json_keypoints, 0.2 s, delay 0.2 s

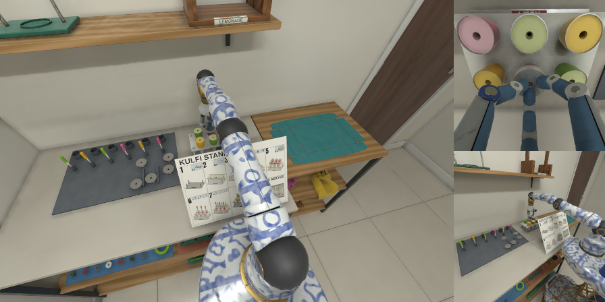R 715 52 127, 0 -1 -100, 49 87 -1, 9, tips 0 -10 147, 17 10 147, -7 4 147. Base. Head -14 50. Camera 15 133 763, 62 -15 -77, -23 -97 0
{"arm": {"points": [714.8, 52.3, 246.6, 707.5, 38.8, 126.7, 722.0, 64.2, 126.5], "thumb": [0.0, -10.1, 147.0], "index": [16.7, 9.8, 146.8], "middle": [-7.2, 4.3, 146.9]}, "base": [0.0, 0.0, 0.000], "head": [-0.237, 0.878]}

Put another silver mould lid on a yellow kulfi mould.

{"arm": {"points": [715.8, 52.5, 252.9, 711.5, 43.6, 132.8, 721.4, 61.0, 132.9], "thumb": [0.0, 1.3, 142.4], "index": [6.9, 3.8, 141.0], "middle": [3.7, -2.1, 139.8]}, "base": [0.0, 0.1, 0.000]}
